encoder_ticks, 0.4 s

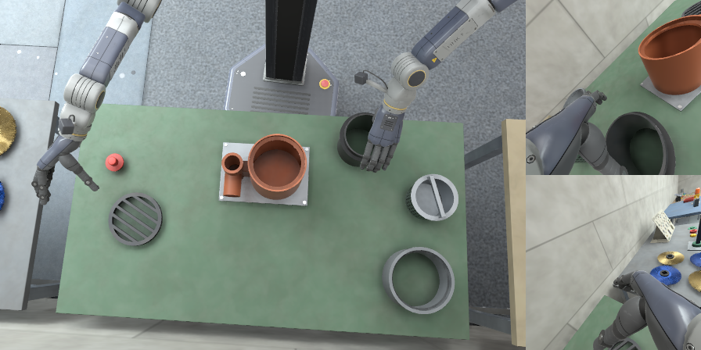R joints 66 33 -54 82 13 -40 82, 625 -441 327, 76 31 -58, 37 -93 0, 96, tips 15 -12 123, 21 106 124, 4 106 125, -13 107 122, -28 104 102. L joints 93 66 -139 111 4 -32 64, 356 269 162, 2 -2 -100, -99 13 -2, 96, tips 15 36 107, 21 -129 108, 4 -129 109, -13 -130 105, -30 -125 84. Torso joints 734. Base. Camera 713 33 1308, -19 -4 -98, -14 99 -1
2796,2427,1430,2979,2197,1593,2986,96,15,-12,123,21,106,124,4,106,125,-13,107,122,-28,104,102,3106,2803,461,3306,2099,1682,2772,96,15,36,107,21,-129,108,4,-129,109,-13,-130,105,-30,-125,84,734,0,0,2048

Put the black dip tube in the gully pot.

2796,2427,1430,2980,2197,1592,2986,96,15,-12,123,21,106,124,4,106,125,-13,107,122,-28,104,102,3076,2884,417,3301,2109,1817,2719,96,15,35,107,21,-129,108,4,-129,109,-13,-130,105,-31,-126,84,734,0,0,2048
